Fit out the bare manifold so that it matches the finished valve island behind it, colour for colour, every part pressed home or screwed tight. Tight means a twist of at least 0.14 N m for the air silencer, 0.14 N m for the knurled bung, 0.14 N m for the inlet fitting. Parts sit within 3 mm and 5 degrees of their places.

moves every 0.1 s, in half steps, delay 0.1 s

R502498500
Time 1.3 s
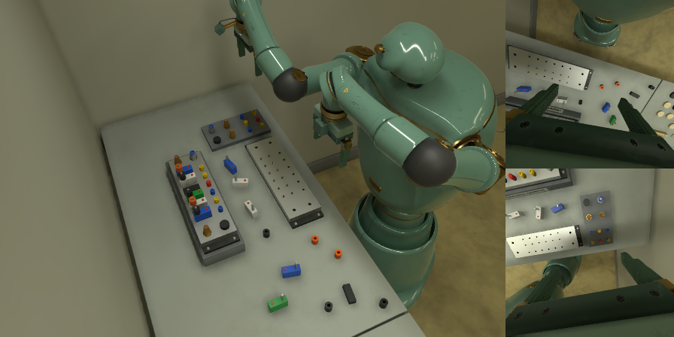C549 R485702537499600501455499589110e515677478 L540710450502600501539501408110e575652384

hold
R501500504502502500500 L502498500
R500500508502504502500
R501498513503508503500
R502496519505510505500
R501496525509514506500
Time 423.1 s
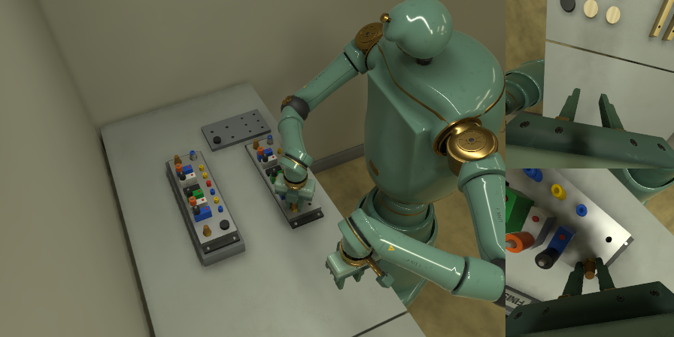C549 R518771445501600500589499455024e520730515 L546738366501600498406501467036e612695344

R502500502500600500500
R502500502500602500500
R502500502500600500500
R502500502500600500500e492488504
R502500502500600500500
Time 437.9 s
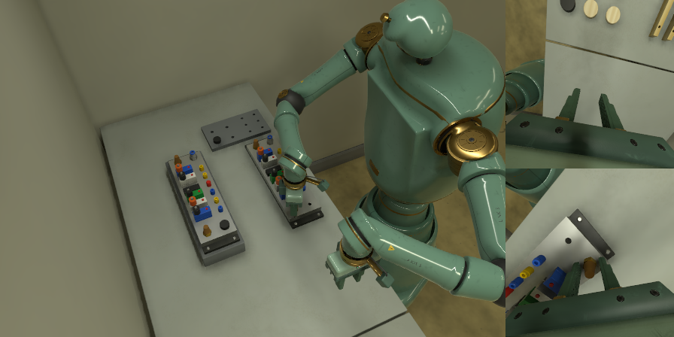C549 R518772444500600499510499400034e518727516 L546738366501600498406501467036e612695344

R502500500500400500500
R502500500500400502500
R500500500500400500500
R500500500500402500500e514518497
R502500500500410500500
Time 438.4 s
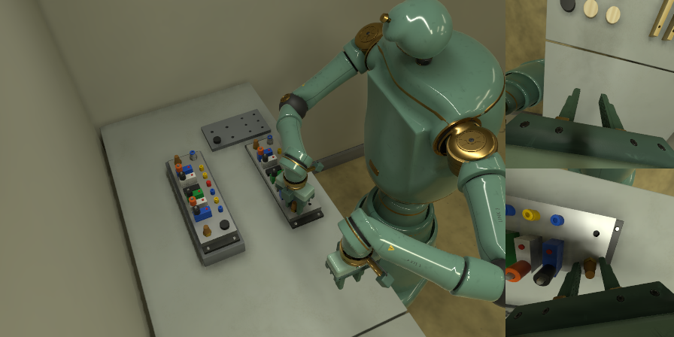C549 R518772445501600500585499447034e521730515 L546738366501600498406501467036e612695344

R502498500500418500500
R500498502500434500500
R500500502500454500500
R500500502500476500500
hold
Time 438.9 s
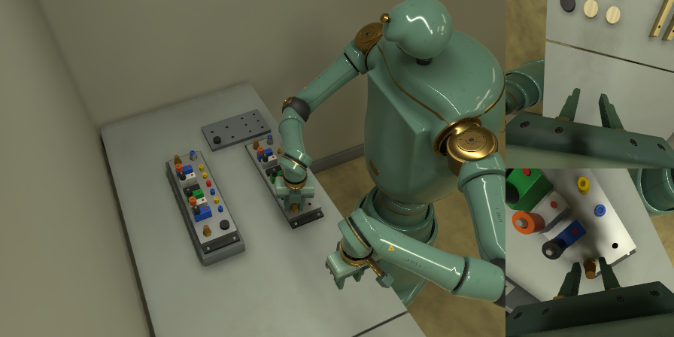C549 R518772445501600501600499503034e522732515 L546738366501600498406501467036e612695344

hold
R500500500500500502466
hold
R502500500
hold
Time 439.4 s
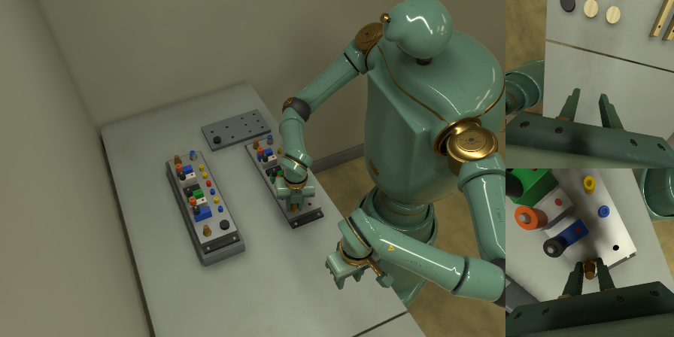C549 R518772445501600501600499505023e522732515 L547738366501600498406501467036e612695344

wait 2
R500500500500516500500
R500500500500536500500
R500500500500556500500e498498502
R500500500500572500500
R500500500500586500500
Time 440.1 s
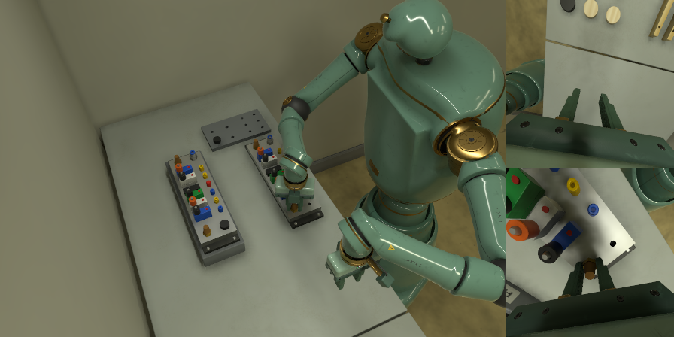C549 R518772445501600501597499476023e521731515 L547738366501600498406501467036e612695344

R500500500500596500500
R500500500500600500500e492490504
R500500500500600500500
R500500500500600502500
R500500500500600502500
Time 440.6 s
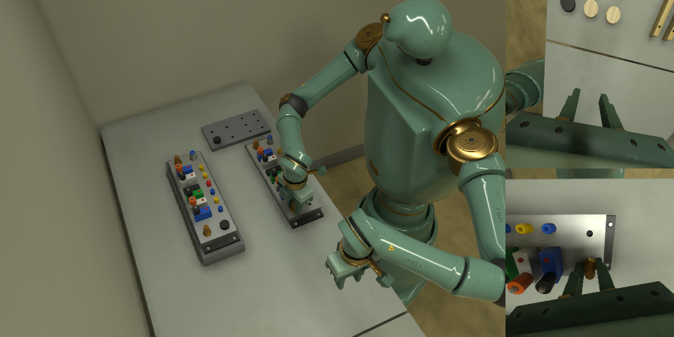C549 R518772444501600499543499410023e518728516 L547738366501600498406501467036e612695344

R500500500500600500500e492488504
R500500500500600500500
R500500500500600500500
R500500500500600500500
R498500500500600500500e494488502
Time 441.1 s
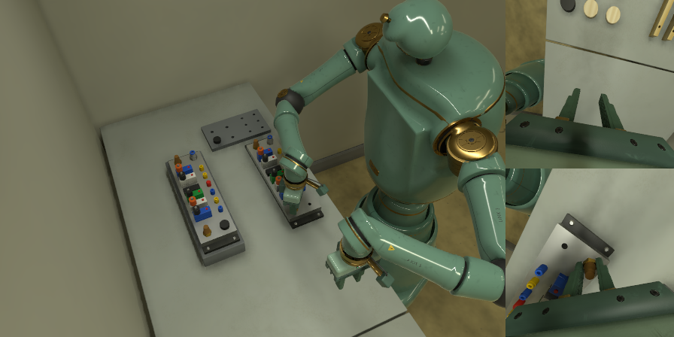C549 R518772443500600499456499410023e516723516 L547738366501600498406501467036e612695344

R500500500500600500500
R500500500500602500500
R500500500500600500500
R500500502500600500500e494490502
R500500502500600500500
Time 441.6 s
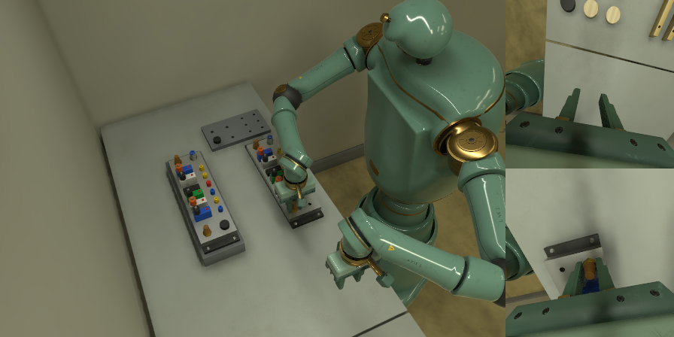C549 R517772443499600499402499480023e514720517 L547738366501600498406501467036e612695344

R500500502500600500500
R500500502500600500500
R500500500500600500500
R500500500500602500500e496488500
R500500500500600500500
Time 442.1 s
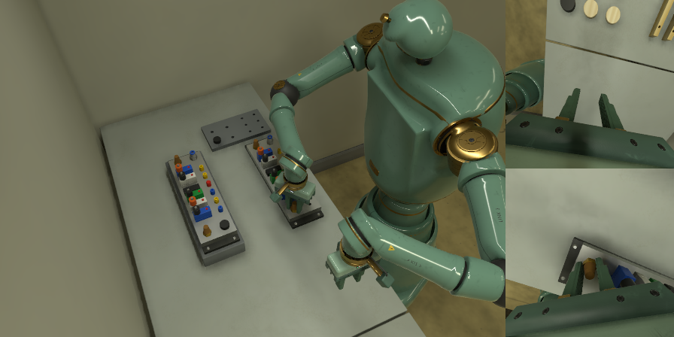C549 R516772444499600500424499565023e512716516 L547738366501600498406501467036e612695344

R500500500500600500500
R500500500500600500500
R500500500500598500500
R500500500500592500500e496490500
R500500500500582500500
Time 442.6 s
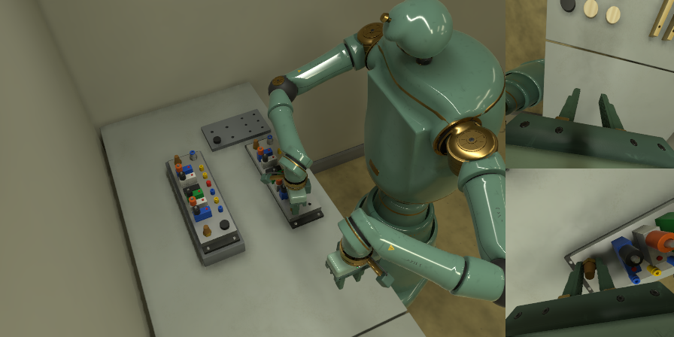C549 R517772445499600501504499600023e511711516 L547738366501600498406501467036e612695344

R500500500500564500500
R500500500500546500500
R500500500500526500500
hold
hold
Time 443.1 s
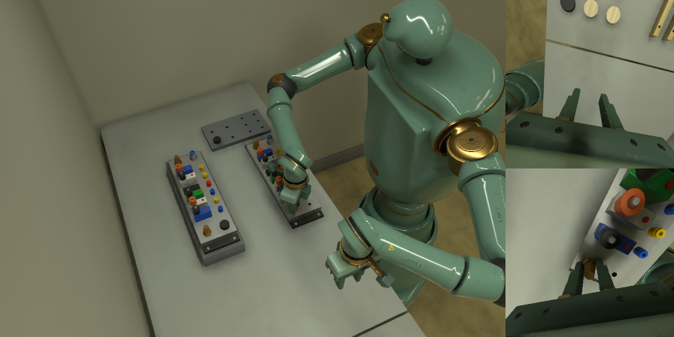C549 R517772445500600501546499589023e510710516 L547738366501600498406501467036e612695344

R500500500500500500514
R500500500500500500511
hold
hold
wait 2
R500500500500482500500
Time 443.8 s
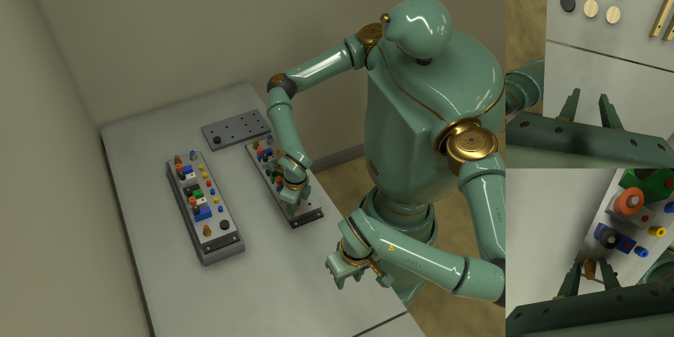C549 R517772445500600501546499589034e510710516 L546738366501600498406501467036e612695344

R500500502500462500500
R502498502500440500500
R502498502500422500500
R500498500500408500500
R500500500500400500500e508524502
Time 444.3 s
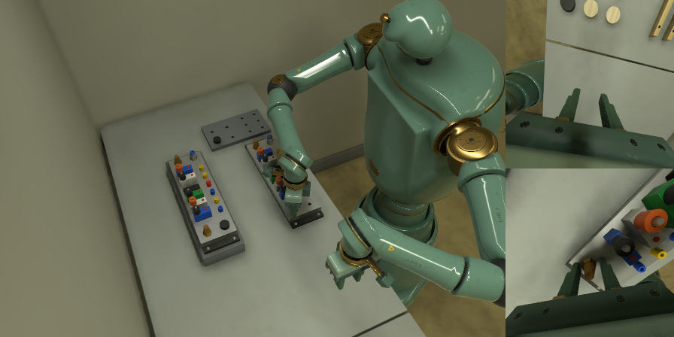C549 R517772445500600501508499600034e511711516 L546738366501600498406501467036e612695344

R500500500500394500500
R500498500500392500500
R500498500500392502500
R502500500500394502500
R502500500500394500500e510522500
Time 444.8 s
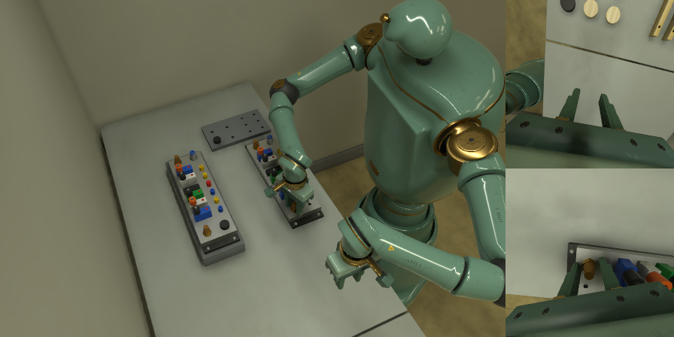C549 R516772444499600500424499564034e512716517 L546738366501600498406501467036e612695344

R500498500500392500500
R502500502500392500500
R502500500500394500500
R502500500500392500500
R502498500500392502500e510520498
